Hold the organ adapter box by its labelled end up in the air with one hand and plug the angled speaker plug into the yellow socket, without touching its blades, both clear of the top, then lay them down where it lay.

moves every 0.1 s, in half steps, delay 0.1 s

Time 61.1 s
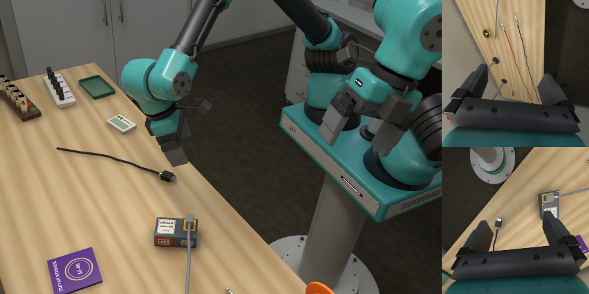C539 R489665449539592500499500400094 L560604382472595486593531518094

hold
hold
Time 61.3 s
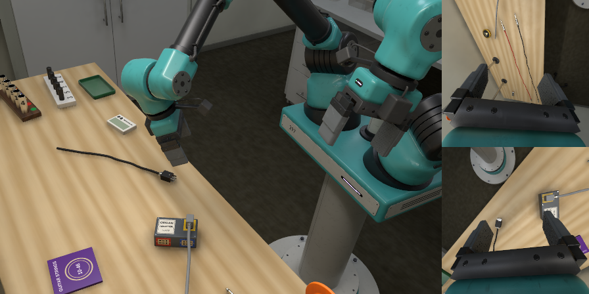C539 R489665449539592500499501400094 L560604382472595485593531518094

hold
hold
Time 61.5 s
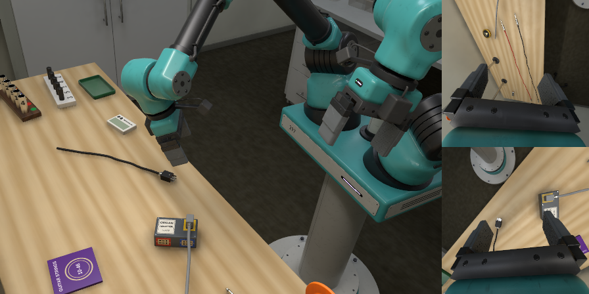C539 R489665449539592500499501400094 L560604382472595485593531518094

hold
hold
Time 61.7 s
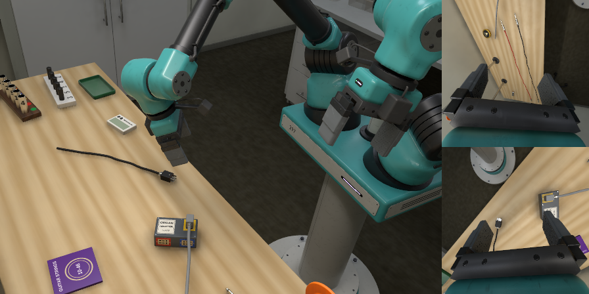C539 R489665449539592500499501400094 L560604382472595485593531518094

hold
hold
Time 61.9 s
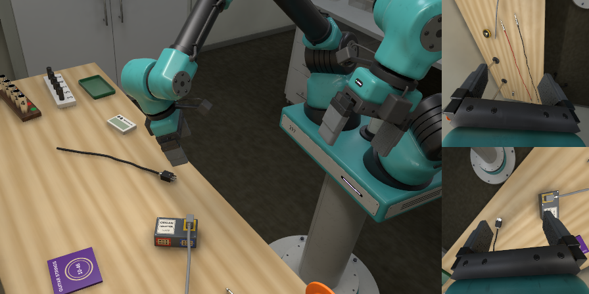C539 R489665449539592500499501400094 L560604382472595485593531518094

hold
hold
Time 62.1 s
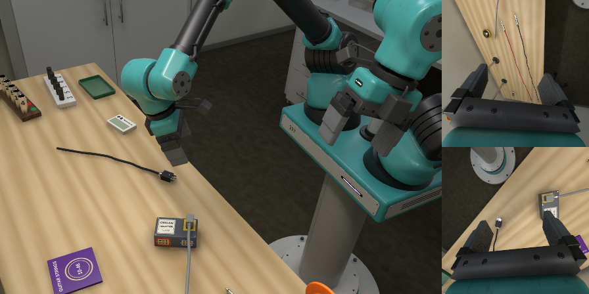C539 R489665449539592500499501400094 L560604382472595485593531518094

done
